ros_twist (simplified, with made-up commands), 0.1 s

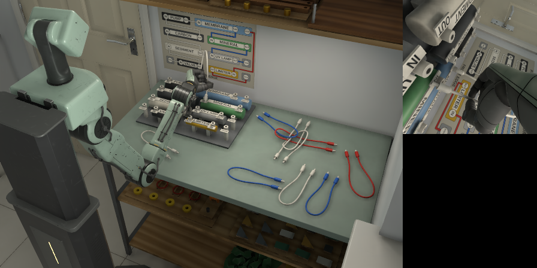R 812 -12 156, 85 -45 -28, 47 88 0, 0, tips 22 45 127, 25 67 129, 8 52 83, -13 49 74. Base. Camera -627 -809 1249, 65 39 -65, 48 -88 -4

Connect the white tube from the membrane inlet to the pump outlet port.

twist: {linear: {x: 0.000, y: 0.000, z: 0.000}, angular: {x: 0.00, y: 0.00, z: 0.00}}
gripper: {position: 0.010}
thumb: {thumb_x: 0.006, thumb_y: -0.018, thumb_z: -0.006}
index: {index_x: 0.006, index_y: 0.023, index_z: -0.003}
middle: {middle_x: 0.000, middle_y: 0.000, middle_z: 0.000}
ring: {ring_x: 0.000, ring_y: 0.000, ring_z: 0.018}
cmd_vel: {linear: {x: 0.000, y: 0.000}, angular: {z: 0.00}}
